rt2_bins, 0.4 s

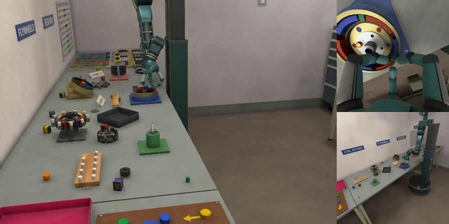R 88 371 840, -9 -5 -99, -86 -50 11, 22, tips 0 -20 137, 17 10 136, -17 10 137. Base. Camera 301 2089 1321, -16 -93 -34, -98 18 -2

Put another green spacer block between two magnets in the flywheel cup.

0 182 130 150 126 124 88 216 128 128 128 128 128 128 128 128 128 128 128 128
